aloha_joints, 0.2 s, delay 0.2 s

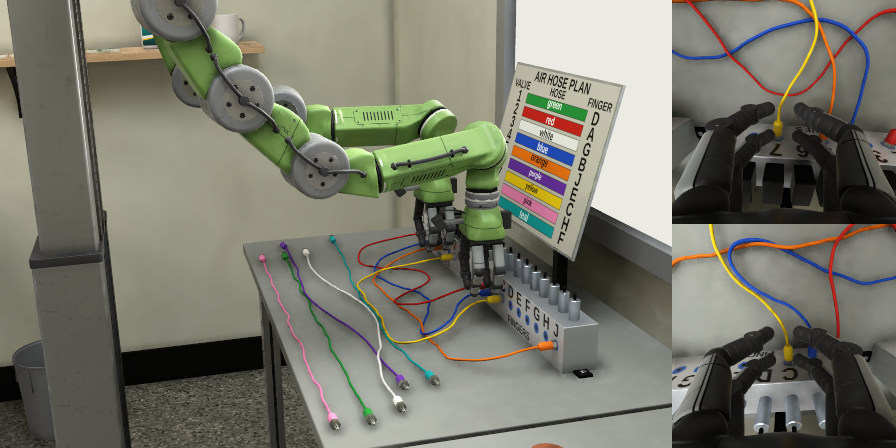R joints -7 30 4 63 140 118 61, 592 -136 874, 0 0 -100, 7 100 0, 20, tips 19 -18 146, 18 18 147, -18 18 146, -18 -18 146. L joints -7 19 34 36 145 108 65, 595 132 874, 0 0 -100, -5 100 0, 20, tips 19 18 146, 18 -18 147, -18 -18 147, -18 18 147. Torso joints 810. Base. Camera 26 -1530 1429, 20 94 -28, 97 -22 -4
[-0.126, 0.334, 0.598, 0.630, 2.537, 1.894, 1.141, 0.16, 0.019, 0.018, 0.146, 0.018, -0.018, 0.147, -0.018, -0.018, 0.147, -0.018, 0.018, 0.147, -0.119, 0.517, 0.062, 1.103, 2.446, 2.067, 1.062, 0.16, 0.019, -0.018, 0.146, 0.018, 0.018, 0.147, -0.018, 0.018, 0.146, -0.018, -0.018, 0.146, 0.810, 0.000, 0.000, 0.000]

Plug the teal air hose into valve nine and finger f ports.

[-0.004, 0.115, 0.724, 0.800, 2.473, 2.008, 1.335, 0.15, 0.019, 0.018, 0.146, 0.018, -0.018, 0.147, -0.018, -0.017, 0.147, -0.018, 0.018, 0.146, -0.044, 0.346, 0.111, 1.311, 2.358, 2.208, 1.249, 0.15, 0.019, -0.017, 0.147, 0.018, 0.018, 0.147, -0.018, 0.018, 0.146, -0.018, -0.018, 0.147, 0.811, 0.000, 0.000, 0.000]
